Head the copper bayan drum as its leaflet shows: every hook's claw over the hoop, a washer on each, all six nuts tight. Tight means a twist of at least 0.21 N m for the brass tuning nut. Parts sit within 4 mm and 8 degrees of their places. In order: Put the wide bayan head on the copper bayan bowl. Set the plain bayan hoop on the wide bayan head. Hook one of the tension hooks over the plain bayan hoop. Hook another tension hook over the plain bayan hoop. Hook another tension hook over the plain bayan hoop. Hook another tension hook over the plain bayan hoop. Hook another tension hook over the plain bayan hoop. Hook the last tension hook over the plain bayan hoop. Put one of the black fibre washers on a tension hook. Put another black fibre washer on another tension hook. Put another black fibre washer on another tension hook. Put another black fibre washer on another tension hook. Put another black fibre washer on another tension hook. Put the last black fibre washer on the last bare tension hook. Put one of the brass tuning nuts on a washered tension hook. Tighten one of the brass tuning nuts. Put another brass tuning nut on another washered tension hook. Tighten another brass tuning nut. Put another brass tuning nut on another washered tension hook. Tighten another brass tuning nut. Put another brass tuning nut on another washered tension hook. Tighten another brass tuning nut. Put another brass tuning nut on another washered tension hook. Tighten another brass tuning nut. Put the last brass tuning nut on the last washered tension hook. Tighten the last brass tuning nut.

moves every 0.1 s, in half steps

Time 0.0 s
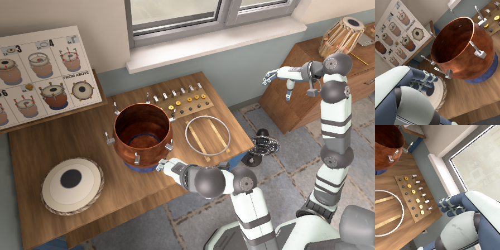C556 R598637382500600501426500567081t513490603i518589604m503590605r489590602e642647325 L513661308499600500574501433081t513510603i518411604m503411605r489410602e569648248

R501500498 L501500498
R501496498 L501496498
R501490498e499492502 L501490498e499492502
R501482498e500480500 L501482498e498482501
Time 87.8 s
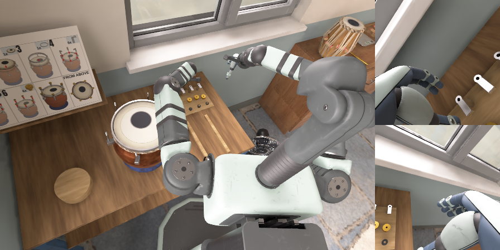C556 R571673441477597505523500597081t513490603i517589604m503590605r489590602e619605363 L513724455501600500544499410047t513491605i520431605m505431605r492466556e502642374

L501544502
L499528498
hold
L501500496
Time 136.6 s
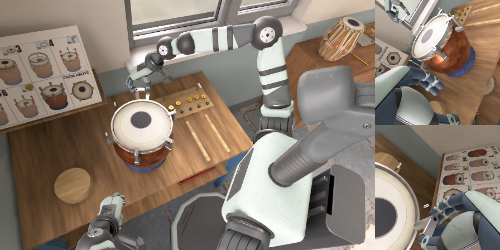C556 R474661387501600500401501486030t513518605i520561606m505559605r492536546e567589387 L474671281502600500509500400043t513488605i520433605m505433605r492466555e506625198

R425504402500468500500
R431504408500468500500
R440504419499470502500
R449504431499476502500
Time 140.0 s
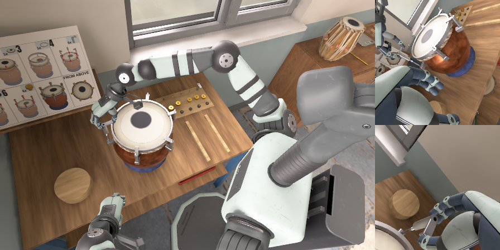C556 R451670356500600495413498450030t513517605i520561606m505559605r492536546e542603376 L474671281502600500509500400043t513488605i520433605m505433605r492466555e506625198

R502504499
R504508499
R504508501
R502498501
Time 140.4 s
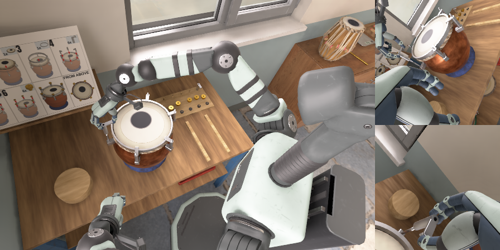C556 R451670356500600495413498450030t513517605i520561606m505559605r492536546e542604376 L474671281502600501509500400043t513488605i520433605m505433605r492466555e506625198

hold
hold
hold
Rt503512498i498491498
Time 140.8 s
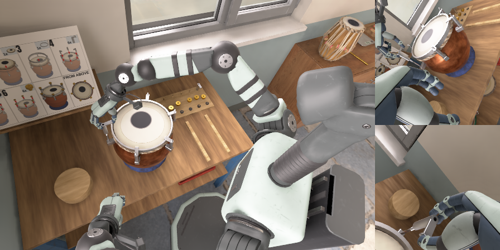C556 R451670356501600495413498450030t513517605i520561606m505559605r492536546e542604376 L474671281502600500509500400043t513488605i520433605m505433605r492466555e506625198

hold
hold
R502496501
R502494501502500501500
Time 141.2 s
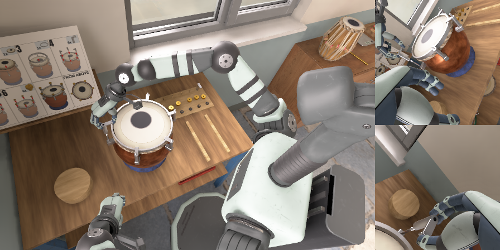C556 R451670356501600495413498450030t514517605i520561606m505559605r492536546e542604376 L474671281502600500509500400043t513488605i520433605m505433605r492466555e506625198

R504492501505500505500
R506494500507500504500
R506500500505500503500t500513497
R504504499
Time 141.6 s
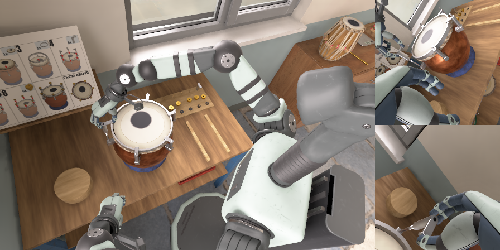C556 R451669356498600499413498450030t514517605i520561606m505559605r492536546e543602375 L474671281502600500509500400043t513488605i520433605m505433605r492466555e506625198

R502504501
R502504501
R502504501
R504504501
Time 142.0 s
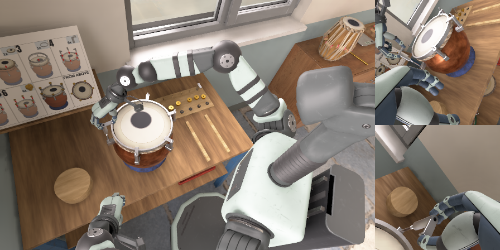C556 R451671356498600499413498450030t513517604i520561606m505559605r492536546e542602375 L474671281502600500509500400043t513488605i520433605m505433605r492466555e506625198

R504502501
hold
hold
R502510501
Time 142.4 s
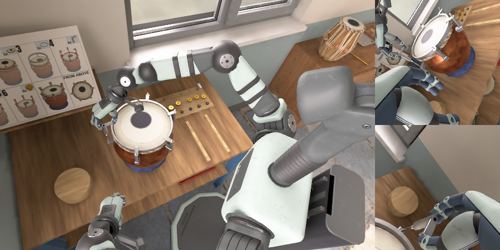C556 R451671356498600499413498450030t513517604i520561606m505559605r492536546e542602375 L474671281502600500509500400043t513488605i520433605m505433605r492466555e506625198

R504524501500502500500
R504536501
R504544501498504501500
R504544499
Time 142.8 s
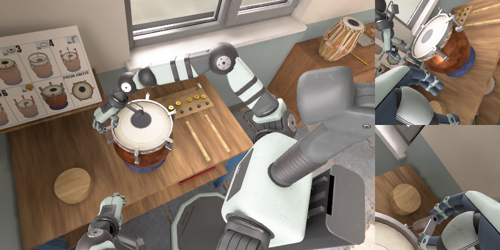C556 R451679356498600499412498452030t513517604i520561606m505559605r492536546e540605376 L474671281502600501509500400043t513488605i520433605m505433605r492466555e506625198

R502538501
R502530501
R504520501
R504510501
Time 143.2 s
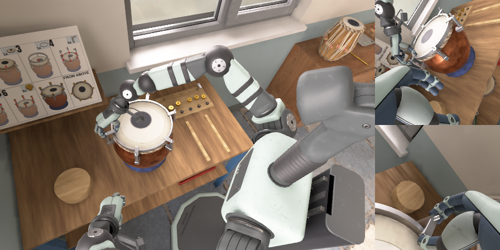C556 R451686356498600499412498452030t513517604i520561606m505559605r492536546e539608377 L474671281502600500509500400043t513488605i520433605m505433605r492466555e506625198

hold
hold
hold
Rt500506499i499495499m500498499
Rt500499500i500499500m500499500
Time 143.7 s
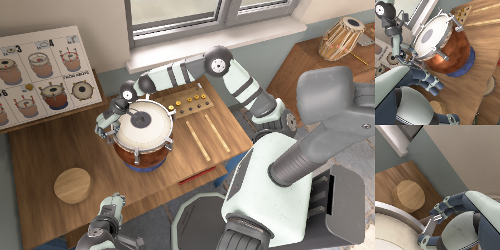C556 R451686356498600499412498452031t513517604i520562606m505559605r492536546e538608377 L474671281502600500509500400043t513488605i520433605m505433605r492466555e506625198

Ri500501500m500501500
hold
Rt500499500i500501500m500502500
Ri500501500m500502500
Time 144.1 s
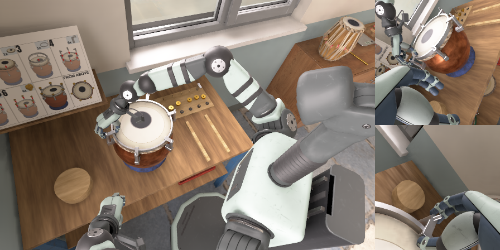C556 R451686356498600499412498452034t513515605i520563606m505561606r492536546e538608377 L474671281502600500509500400043t513488605i520433605m505433605r492466555e506625198

Rt500495500i500505500m500506500
Ri499506500m500507500r500499504
Rt500497500i500503500
Rm500502500r500499504
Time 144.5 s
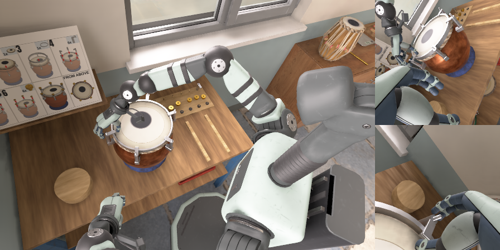C556 R451686356498600499412498452044t513511605i520568606m505567606r492535550e538608377 L474671281502600500509500400043t513488605i520433605m505433605r492466555e506625198

R502488501r500499505
R502468499
R507446504500502500500t500498500i500501500m500502500r500499504
R516430512500504500500
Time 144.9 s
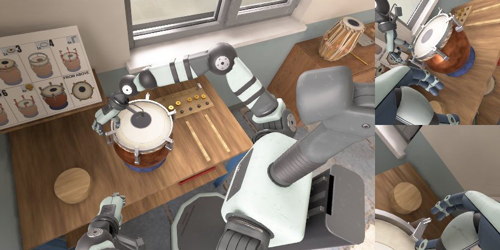C556 R452678357498600499412498453045t513511605i520568606m505568606r492534555e540605376 L474671281502600500509500400043t513488605i520433605m505433605r492466555e506625198

R534438537500512500500
R561466569502524499500
R580486593502532499500
R588492601500534500500
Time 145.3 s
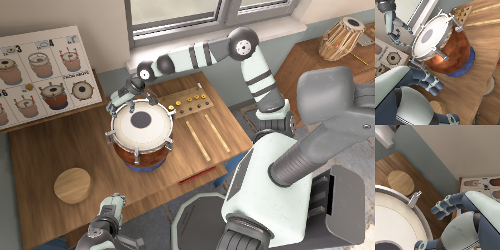C556 R465671372498600500404498470047t513509605i520568606m505569606r492533555e553595382 L474671281502600500509500400043t513488605i520433605m505433605r492466555e506625198

R588494601500534500500e579474548
R588496601500534500500
R586496600499534498500
R588494599499534498500
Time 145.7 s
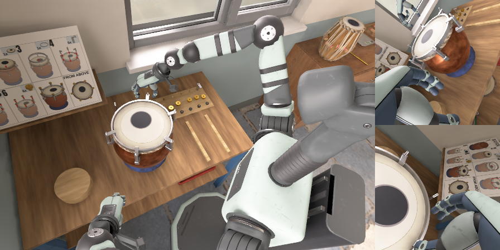C556 R484671394498600500400498496047t513509605i520568606m505569606r492533555e571590391 L474671281502600500509500400043t513488605i520433605m505433605r492466555e506625198

R588494599500534500500
R588498601502534499500
R586504602501536498500
R583514598499536498500
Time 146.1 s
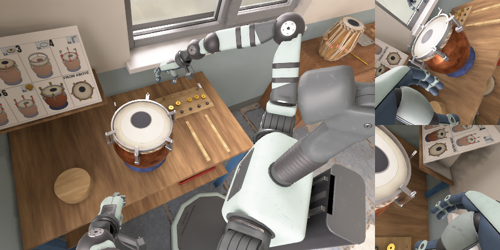C556 R502671416498600500403498523047t513509605i520568606m505569606r492533555e587589397 L474671281502600500509500400043t513488605i520433605m505433605r492466555e506625198

R583528596500536500500
R582540594500536500500
R577552590499536498500
R574564584499536498500e524536535
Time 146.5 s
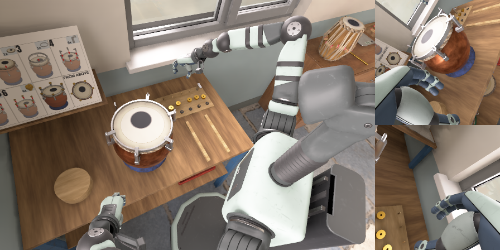C556 R519681436499600500412499548047t513509605i520568606m505569606r492533555e597593402 L474671281502600500509500400043t513488605i520433605m505433605r492466555e506625198

R571576583502536499500e518544539
R568582579502536499500e510548539
R565584576500536500500
R565582574500534500500
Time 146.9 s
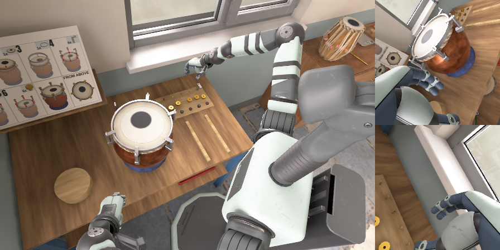C556 R534699454499600500428500570047t513509605i520568606m505569606r492533555e601604411 L474671281502600500509500400043t513488605i520433605m505433605r492466555e506625198

R562582573500534500500
R562580571500532500500
R556574564500530500500
R550566557500526500500
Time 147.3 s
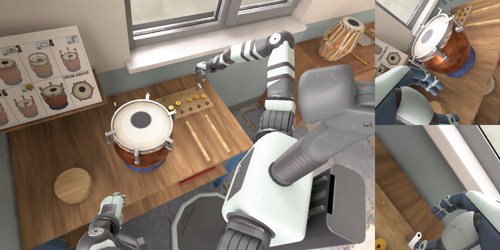C556 R547716469500600500447500585047t513509605i520568606m505569606r492533555e601616417 L474671282502600500509500400043t513488605i520433605m505433605r492466555e506625198

R538560542500520500500e501556520
R525558526502514499500e496552517
R514550513502508499500e489542513
R505540503e486530508
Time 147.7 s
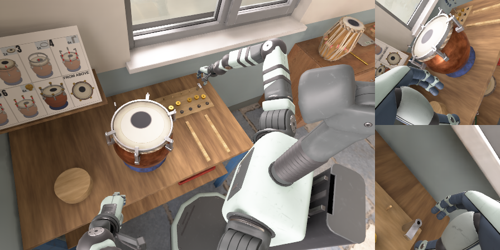C556 R552729474500600500454500589047t513509605i520568606m505569606r492533555e600627421 L474671282502600500509500400043t513488605i520433605m505433605r492466555e506625198

R501524498e489520505
R501508498e494506502
hold
R499498498
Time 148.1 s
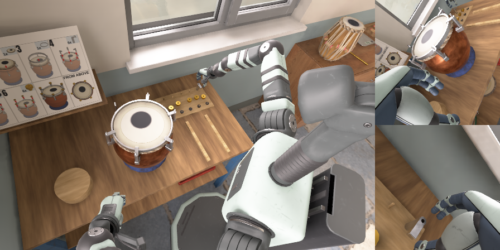C556 R552731474500600500454500589047t513509605i520568606m505569606r492533555e598629422 L474671282502600500509500400043t513488605i520433605m505433605r492466555e506625198

hold
hold
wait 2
R501496496
hold
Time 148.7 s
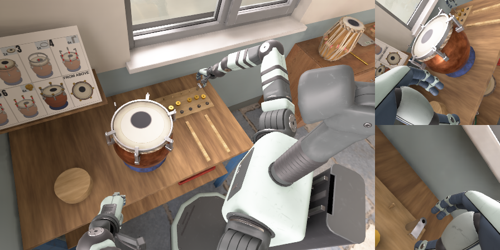C556 R551731474500600500454500589047t513509605i520568606m505569606r492533555e598629422 L474671282502600500509500400043t513488605i520433605m505433605r492466555e506625198

hold
hold
R498516501
R494532502501498502500t500502500i500498500m500498500
R496534501t500505500i500495500m500495500
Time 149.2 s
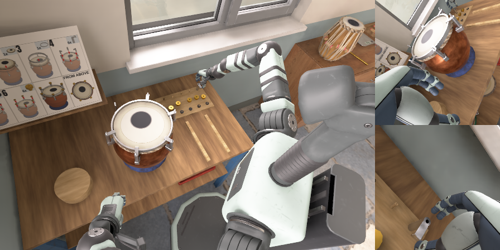C556 R551734474500600500454500589047t513510605i520568606m505569606r492533555e596632422 L474671281502600500509500400043t513488605i520433605m505433605r492466555e506625198

R498524501m500495500
R501512498t500505500i500494500m500494500
R501502498t500504500i500493500m500494500
Rt500504500i500493500m500494500
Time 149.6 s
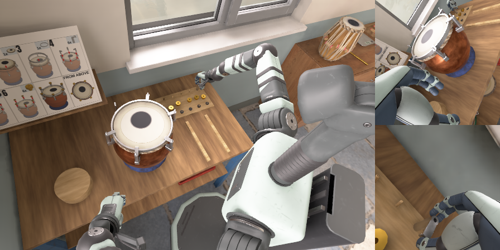C556 R550738474500600500453500588035t513515605i520562606m505562606r492533555e595634423 L474671282502600500509500400043t513488605i520433605m505433605r492466555e506625198

Rt500499500m500494500
Rt500502499i499497499m500499499
Rt500508499i499496499m500498499r500500499
R501496498t501514497i499495498m500497498r500500497
